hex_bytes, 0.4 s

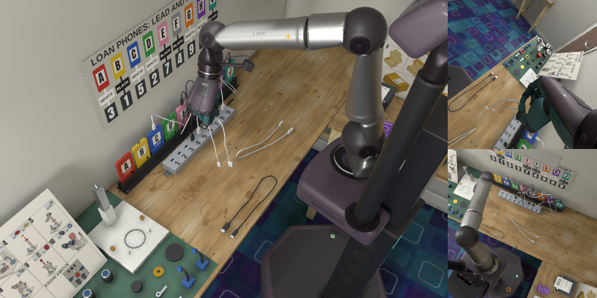R -33 808 802, 10 97 24, -39 26 -88, 0, tips 18 38 107, 20 50 108, 7 45 63, -10 42 56, -22 42 51. Base. Camera 1168, 0 76 65, 100 0 0

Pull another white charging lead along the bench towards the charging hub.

775AB988980C818831FF1800800800800800800800800800800800800800800800800800800
